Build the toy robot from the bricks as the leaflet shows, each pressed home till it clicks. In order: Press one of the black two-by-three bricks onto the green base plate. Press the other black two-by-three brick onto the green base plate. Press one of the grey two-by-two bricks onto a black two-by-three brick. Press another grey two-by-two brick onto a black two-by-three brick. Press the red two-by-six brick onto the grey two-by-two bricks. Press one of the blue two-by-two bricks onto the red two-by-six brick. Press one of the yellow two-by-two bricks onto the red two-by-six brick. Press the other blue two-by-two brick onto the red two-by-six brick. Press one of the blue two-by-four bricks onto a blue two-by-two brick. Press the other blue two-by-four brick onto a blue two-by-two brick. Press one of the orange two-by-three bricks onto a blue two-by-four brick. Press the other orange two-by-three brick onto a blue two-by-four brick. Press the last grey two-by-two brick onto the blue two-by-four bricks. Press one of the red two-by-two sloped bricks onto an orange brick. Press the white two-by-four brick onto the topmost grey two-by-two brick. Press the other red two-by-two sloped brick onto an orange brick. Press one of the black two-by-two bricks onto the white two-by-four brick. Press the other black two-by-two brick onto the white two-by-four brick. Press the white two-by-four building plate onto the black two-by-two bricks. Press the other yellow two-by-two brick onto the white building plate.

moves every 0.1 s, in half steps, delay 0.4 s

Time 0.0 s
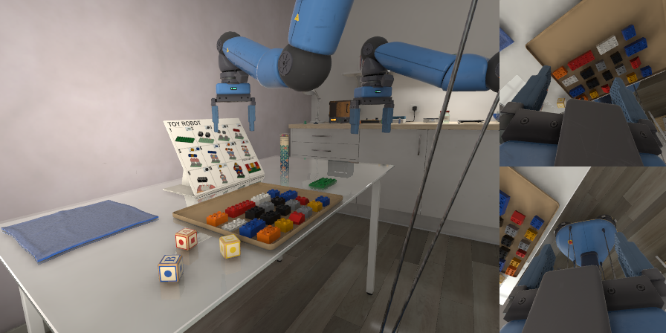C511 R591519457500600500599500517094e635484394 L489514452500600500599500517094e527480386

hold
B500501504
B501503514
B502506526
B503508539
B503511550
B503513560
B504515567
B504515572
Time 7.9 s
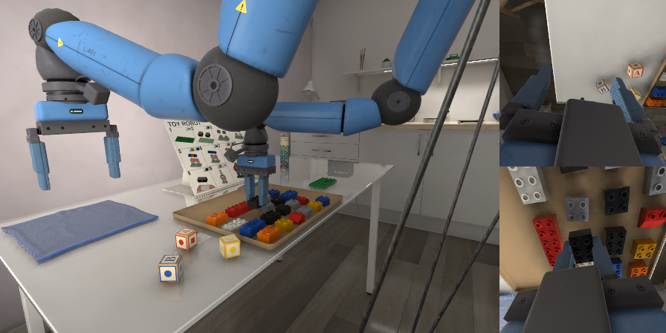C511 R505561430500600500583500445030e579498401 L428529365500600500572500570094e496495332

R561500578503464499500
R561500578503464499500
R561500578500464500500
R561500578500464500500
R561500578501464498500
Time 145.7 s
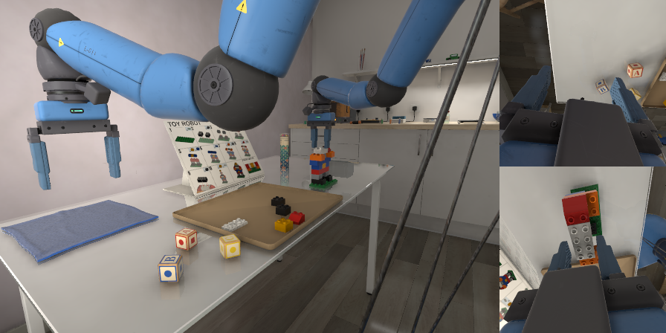C511 R569535515500600500578500437041e593488440 L428529365500600500572500570094e496495332

R461512404
R460522406
R461528404
R462530407499502502500
R464532408
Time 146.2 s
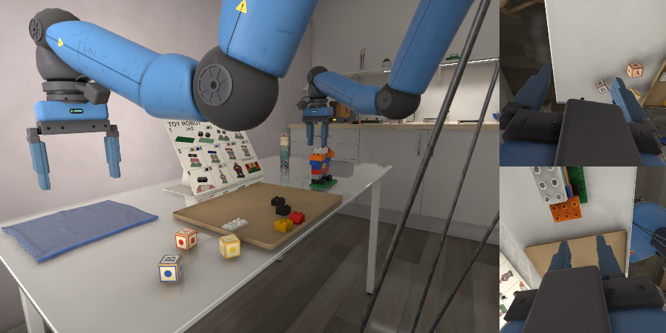C511 R558532488500600501578500437041e593497420 L428529365500600500572500570094e496495332

R464532408
R463532410
R463532410
R463534410498502499500
R463532410
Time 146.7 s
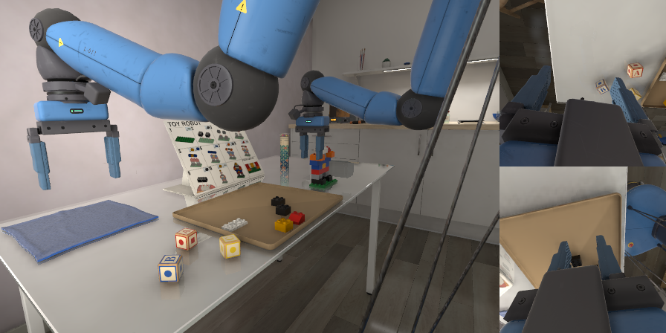C511 R548540463500600501577500437041e597502403 L428529365500600500572500570094e496495332

R464532408
R464532408499500502500
R463534410
R464536417
R470540427
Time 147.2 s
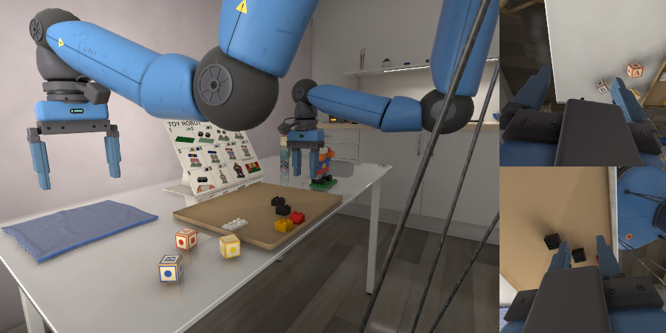C511 R539549440501600500577500436041e602503395 L428529365500600500572500570094e496495332

R479540449
R487534473499502502500
R494520490
R499506497
hold
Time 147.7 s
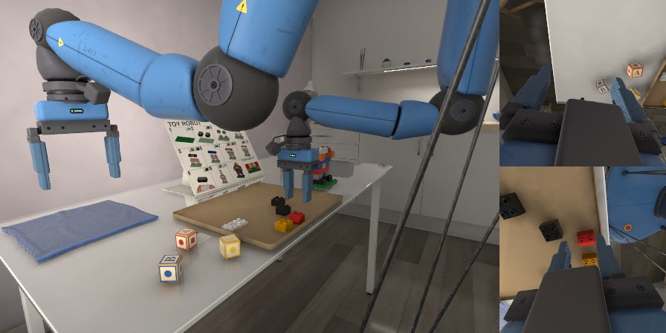C511 R529560417501600500577500436041e605504392 L428529365500600500572500570094e496495332

hold
hold
R501512498
R501526498
R500528500500498500500
R500520500
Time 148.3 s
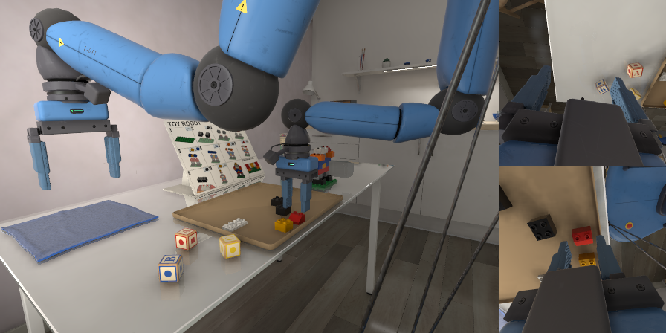C511 R528562416500600500576500435041e605504392 L428529365500600500572500570094e496495332

R500512500
hold
hold
hold
R500498500500500500460
